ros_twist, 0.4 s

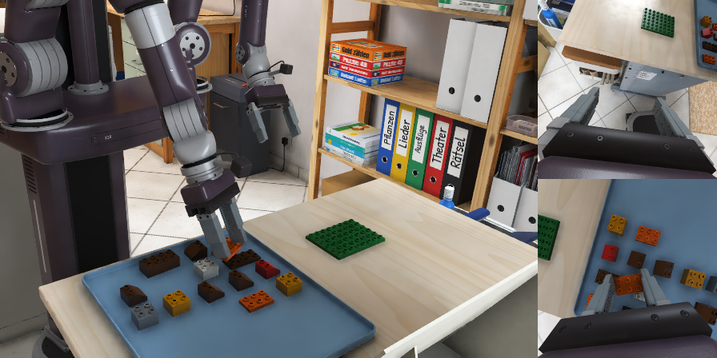R 478 -91 63, 38 8 -92, 24 -97 1, 47. L 261 312 108, 60 -18 -78, -21 -97 6, 94. Base. Camera 1020 -665 537, -57 71 -41, 77 64 4

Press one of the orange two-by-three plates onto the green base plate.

right_twist: {linear: {x: 0.045, y: 0.132, z: 0.000}, angular: {x: -0.02, y: 0.05, z: 0.69}}
right_gripper: {position: 0.037}
left_twist: {linear: {x: 0.000, y: 0.000, z: 0.000}, angular: {x: 0.00, y: 0.00, z: 0.00}}
left_gripper: {position: 0.094}
cmd_vel: {linear: {x: 0.000, y: 0.000}, angular: {z: 0.000}}
